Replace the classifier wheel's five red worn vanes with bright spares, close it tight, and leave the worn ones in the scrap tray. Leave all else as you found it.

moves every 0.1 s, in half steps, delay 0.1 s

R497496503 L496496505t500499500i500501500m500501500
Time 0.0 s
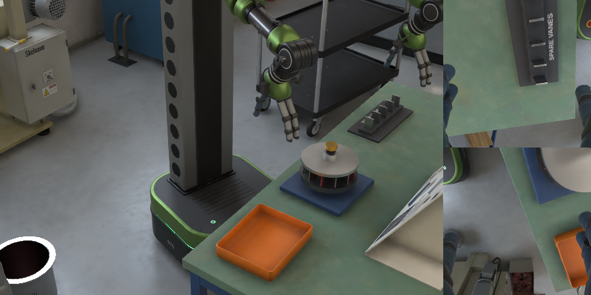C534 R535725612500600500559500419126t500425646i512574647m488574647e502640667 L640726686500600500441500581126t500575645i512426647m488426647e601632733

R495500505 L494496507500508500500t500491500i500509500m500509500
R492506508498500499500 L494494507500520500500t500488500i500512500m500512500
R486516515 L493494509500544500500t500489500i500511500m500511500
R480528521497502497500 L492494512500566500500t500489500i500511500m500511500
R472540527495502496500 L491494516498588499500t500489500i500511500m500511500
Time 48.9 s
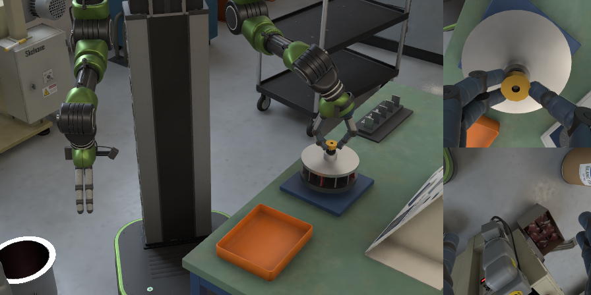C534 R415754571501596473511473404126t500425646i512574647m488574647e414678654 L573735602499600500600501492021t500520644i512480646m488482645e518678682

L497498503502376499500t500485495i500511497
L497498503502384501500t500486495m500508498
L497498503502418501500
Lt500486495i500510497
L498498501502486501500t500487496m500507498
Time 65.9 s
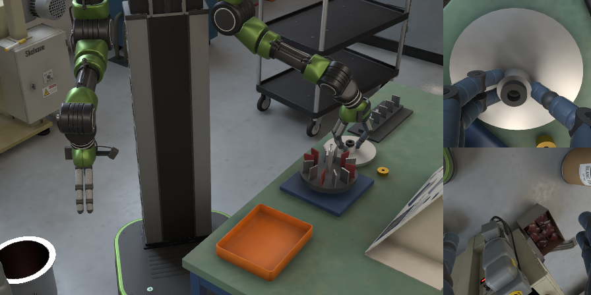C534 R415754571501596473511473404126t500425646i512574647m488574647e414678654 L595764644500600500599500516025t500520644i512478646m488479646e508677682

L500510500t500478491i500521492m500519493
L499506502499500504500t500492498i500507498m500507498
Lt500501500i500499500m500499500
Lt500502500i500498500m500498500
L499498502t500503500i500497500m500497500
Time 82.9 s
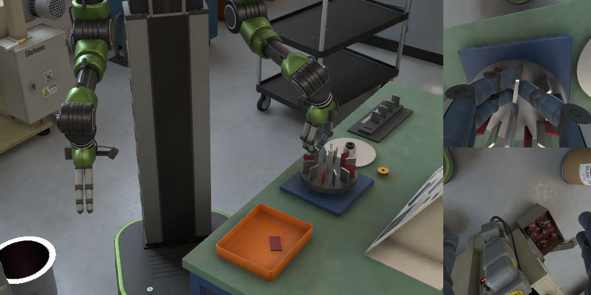C534 R415754571501596473511473404126t500425646i512574647m488574647e414678654 L564748615491599493579511560000t500508645i512493646m488492646e517678684

L499512502
L499510502
L499506502
hold
hold
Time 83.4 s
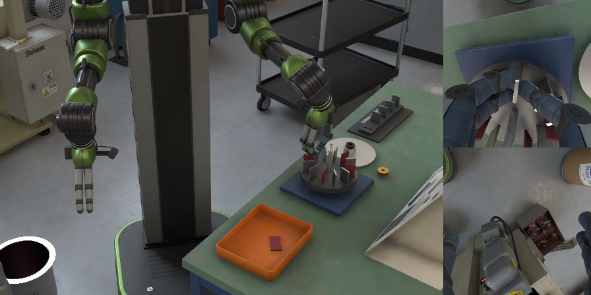C534 R415754571501596473511473404126t500425646i512574647m488574647e414678654 L564750615491599493579511560000t500508645i512493646m488492646e517678684

L499500502t500490495i500509496m500509496
L499496504t500497499i500503499m500503499
L499494504t500501500i500499500m500499500
L499490502500502500500t500502500i500498500m500498500
L499476502t500502500i500497500m500497500
L499458502500500500500
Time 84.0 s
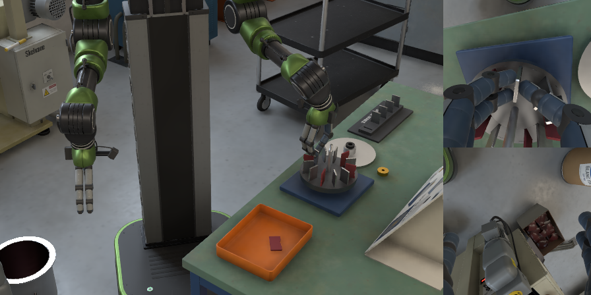C534 R415754571501596473511473404126t500425646i512574647m488574647e414678654 L564749615491599493580511559003t500510645i512491647m488490646e517678684

L507428498500496500500
L518404488500488500500t500501500i500498500
L540402468499472498500t500502500
L562420449495456496500
L583456432491444493500
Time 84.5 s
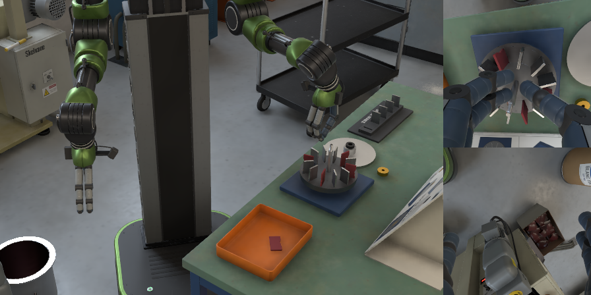C534 R415754571501596473511473404126t500425646i512574647m488574647e414678654 L568732611493599492573511567007t500512645i512488647m488488646e518678682

L591492428490440493500t500501500
L578534437497448497500
L558562454505460504500
L532568474510478507500
L515556490510490507500
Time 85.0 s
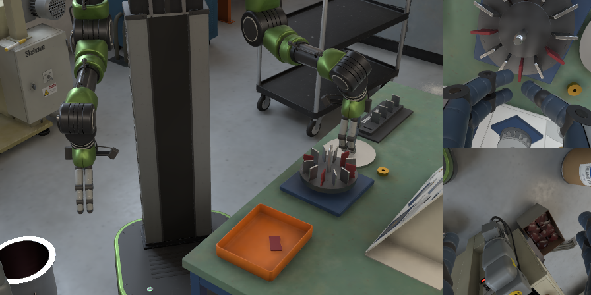C534 R415754571501596473511473404126t500425646i512574647m488574647e414678654 L585737597498599489543511590008t500513645i512488647m488488646e531677660

L504534499
hold
hold
hold
hold
